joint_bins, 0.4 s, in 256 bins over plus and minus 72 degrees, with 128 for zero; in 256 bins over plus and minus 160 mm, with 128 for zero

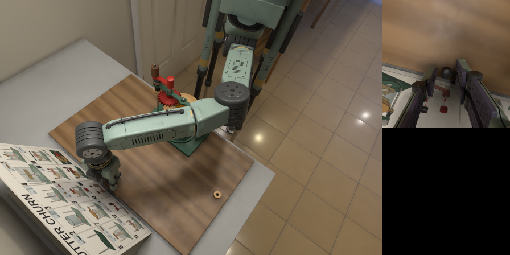R joints -14 102 98 69 -104 -87 -53, 819 -217 34, 0 0 -100, 1 100 0, 32. Torso joints 618. Base. Camera 1025 50 807, -54 -11 -84, -36 93 11

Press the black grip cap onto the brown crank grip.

128 128 128 128 128 128 128 19 128 128 128 128
